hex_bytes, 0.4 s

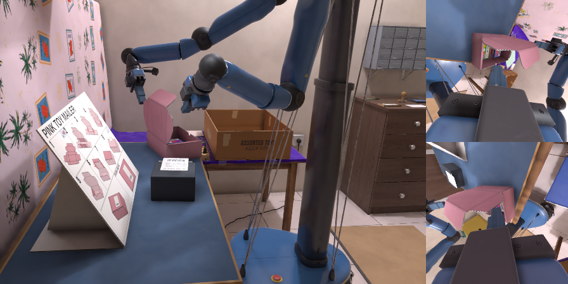R -276 292 1435, 33 72 -61, -34 69 63, 0. L -78 252 1133, -36 66 66, -32 -75 58, 0. Base. Camera 467, 1 30 95, 100 -3 0

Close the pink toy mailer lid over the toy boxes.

800800800800800800FFF9616989308D2800808FFB800800800
